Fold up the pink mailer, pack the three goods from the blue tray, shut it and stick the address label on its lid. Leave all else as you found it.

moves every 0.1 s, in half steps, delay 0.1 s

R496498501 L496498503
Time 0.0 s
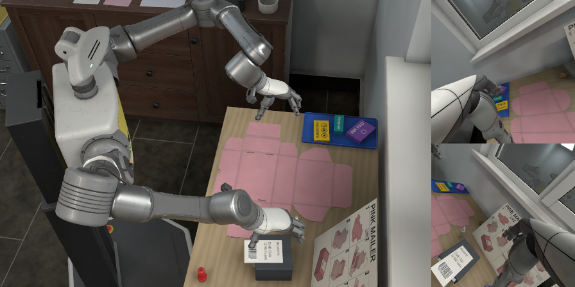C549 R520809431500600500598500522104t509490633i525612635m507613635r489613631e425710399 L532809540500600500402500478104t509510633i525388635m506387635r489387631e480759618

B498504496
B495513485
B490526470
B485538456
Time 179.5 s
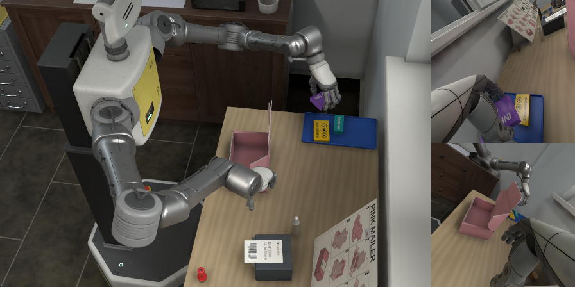C549 R513839487500600500549500587080t511503634i525599636m507599635r489599632e441751413 L573850596501600500449500586059t512487634i525412635m507412635r489412632e496829668

L396504549500520502500t500485499
L392504539500522502500t500485498
L389502526501526504500t500485498
L386502514499528504500t500485498e441498541
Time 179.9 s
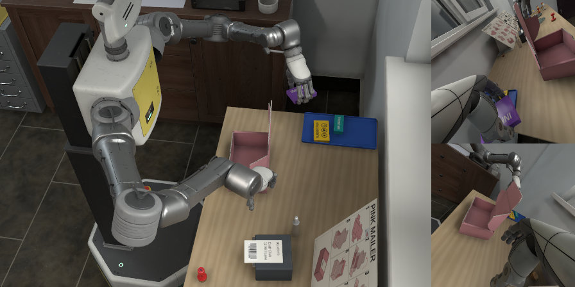C549 R513839487500600500549500587080t511503634i525599636m507599635r489599632e441751413 L549851607501600500464500593059t512487634i525412636m507412635r489412632e477828685

L385500506498530502500t500485498e444498534
L385502500500532502500t500485498e447496532
L389500487500530502500t500485498
L401500466500526502500t500485498
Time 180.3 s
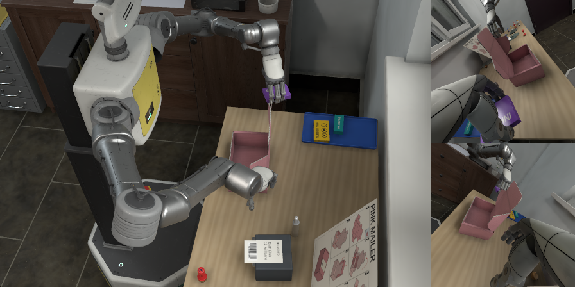C549 R513839487500600500549500587080t511503634i525599636m507599635r489599632e441751413 L526851608501600500485500599059t512487634i525412636m507412635r489412632e466828692

L427502434498520502500t500485498
L453502406499514504500t500485498
L470500390498510502500t500485498e568546426
L476498387500508500500t500485498e572548413
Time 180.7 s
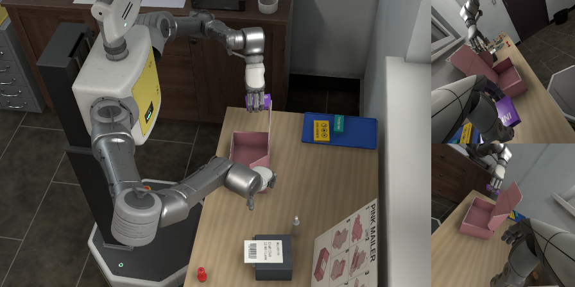C549 R513839487500600500549500587080t511503634i525599636m507599635r489599632e442751413 L513852593500600500497500600059t512487634i525412636m507412635r489412632e473833684

L476498388500508500500t500485498e566546408
L479498390498508500500t500485498e563538403
L479498390498506500500t500485498e557534400
L479502390498506500500t500485499i499508499e550530397
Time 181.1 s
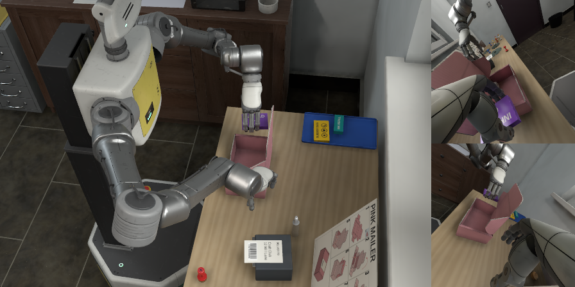C549 R513839487500600500549500587080t511503634i525599636m507599635r489599632e441751413 L509852570500600501503499600059t513487634i525412636m507412635r489412632e487842664

L480510396498506498500t500485499e537528402
L481526410t500485498e517530417
L485550440498504500500t500485498e489534449
L491568469498502500500t500485498
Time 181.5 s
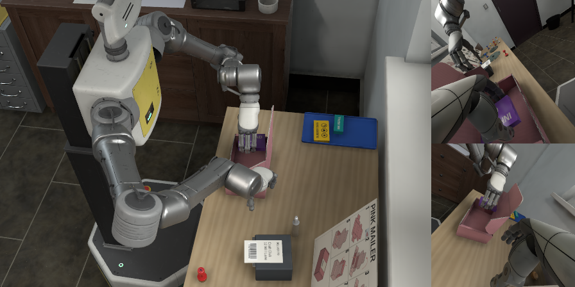C549 R513839486500600500549500587080t511503634i525599636m507599635r489599632e441751413 L505856549500600501506499600059t512487634i525412635m507412635r489412632e491848647

L496574493t499485499
L498568500t499485499
L499556504t499485499
L501546504t499485498
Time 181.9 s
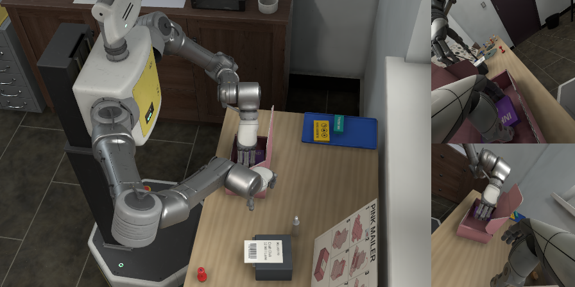C549 R512839487500600500549500587080t511503634i525599636m507599635r489599632e441751413 L504870546500600500507500600059t512487634i525412635m507412635r489412632e484853648

L501536504t499485498
L498526502t499485498
Lt499485498
L498504502t499485498
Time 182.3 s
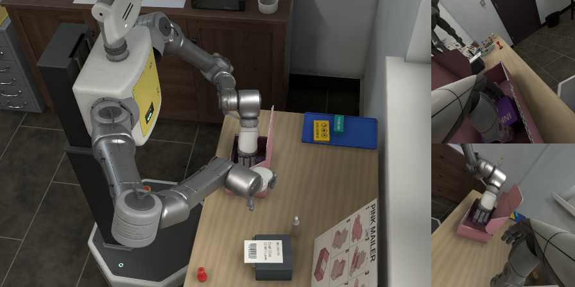C549 R513839486500600500549500587080t511503634i525599636m507599635r489599632e441751413 L505877547500600500507500600059t512487634i525412635m507412635r489412632e481854649

Lt499485498
Lt499485498
Lt499485498
Lt499486499i500507500
L498498500t500494500i500503500m500502500r500501500
Lt500501500i499500500m500499500r500499500
Li500499500
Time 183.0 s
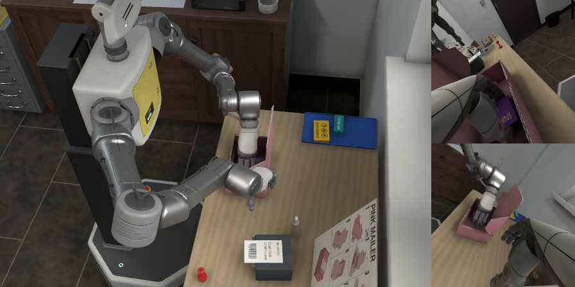C549 R513839487500600500549500587080t511503634i525599636m507599635r489599632e441751413 L505877547500600500507500600060t512488634i525412635m507411635r489411632e481854649

Li500499500m500499500r500499500
Lt500500499i500499500m500499500r500499500
Lt500501500i500498500m500498500r500498500
Lt499505500i500494500m500495500r500494500
Lt499505500m500495500
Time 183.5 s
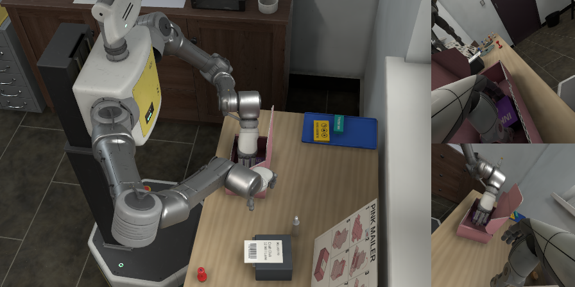C549 R513839487500600500549500587080t511503634i525599636m507599635r489599632e441751413 L505877546500600500507500600063t512489633i525410635m507409635r489410632e481854649

hold
Lt500501500i500499500
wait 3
Le509492504
Le542458526
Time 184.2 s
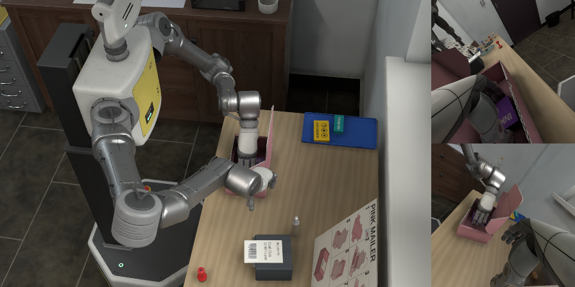C549 R513839487500600500549500587080t511503634i525599636m507599635r489599632e441751413 L505877546500600500507500600073t511494634i525404636m507405635r489404632e481854649

Le575422543
L500498502e587402545
Le583396534
Le579394524
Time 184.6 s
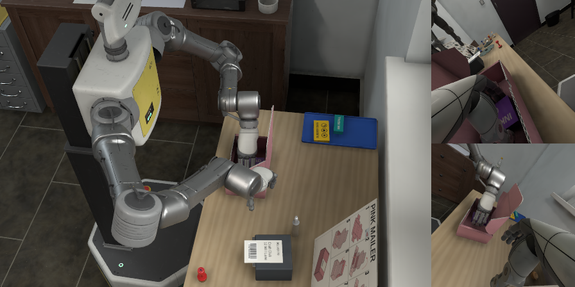C549 R513839487500600500549500587080t511503634i525599636m507599635r489599632e441751413 L505878546500600501507499600073t511494634i525404636m507405635r489404632e497836657

Le572394513
Le568394504
Le562396493
Le556398486
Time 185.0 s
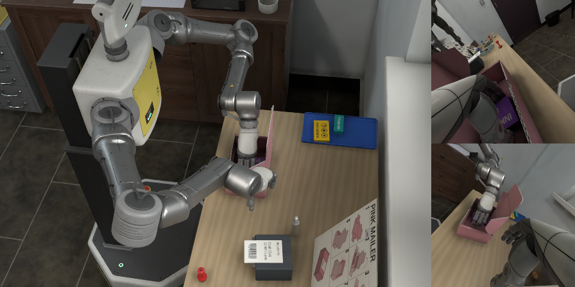C549 R513839487500600500549500587080t511503634i525599636m507599635r489599632e441751413 L505878546500600500507500600073t511494634i525404636m507405635r489404632e511815658

Le549404481
Le543410472
L498496500t500498500m500501500e540414467
L498470500t501494500i500504500m500504500r500503500e531416473
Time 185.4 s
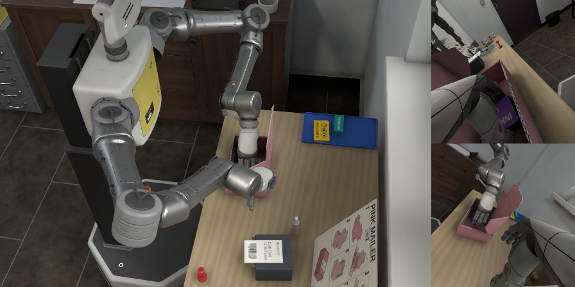C549 R513839487500600500549500587080t511503634i525599636m507599635r489599632e441751413 L505878547500600500507500600073t511494634i525404636m507405635r489404632e520797653

L498436502t501491500i500507500m500508500r500507500e523406485
L499410506t502490500i500510500m500510500r500510500e514402497
L499406513500500500500t502490501i500511500m500511500r500511500e506404507
L501416533500498500500t501497500i500505500m500505500r500505500
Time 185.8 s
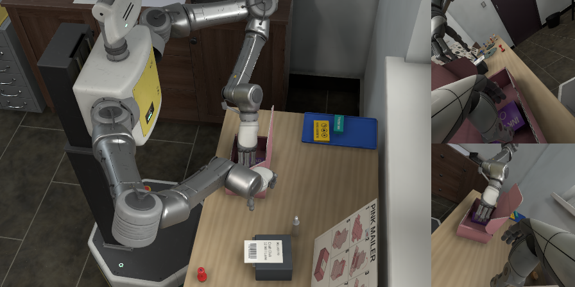C549 R513839487500600500549500587080t511503634i525599636m507599635r489599632e441751413 L505864547500600500507500600054t513484634i525413636m507414635r489413632e523778653

L507434562500494500500t500498500i500505500m500504500r500505499
L512460587500490500500i500502500m500501500
L514480603500490500500t500491499i499506499m500503499r500502500
L513494608500490502500t500499500i500501500m500501500
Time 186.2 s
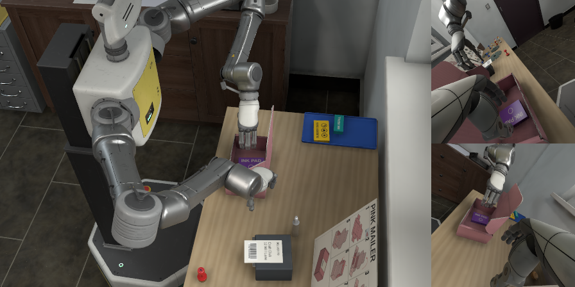C549 R513839487500600500549500587080t511503634i525599636m507599635r489599632e441751413 L507852561501600500502500600045t513481634i525419636m507419635r489419631e513766669

L515498607502488502500t500498500i500502500e436442573
L515498607502488500500t500503501i500498501e435428559
L515498607502488500500i500499500e432430553
L520498606502486502500e429450550
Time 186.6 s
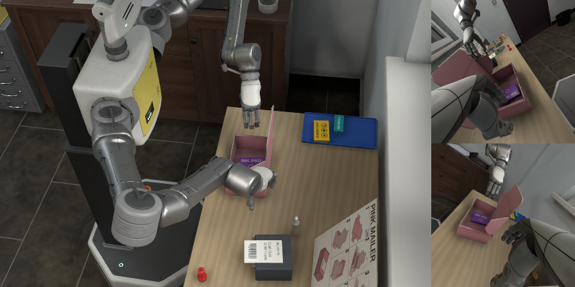C549 R513839487500600500549500587080t511503634i525599636m507599635r489599632e441751413 L510852583501600499494501600042t514479634i525420636m507420635r489419632e498754684

L532498602502482502500e432458545
L552498581502476500500e453474528
L572500552502468500500e480494512
L585500523502462502500
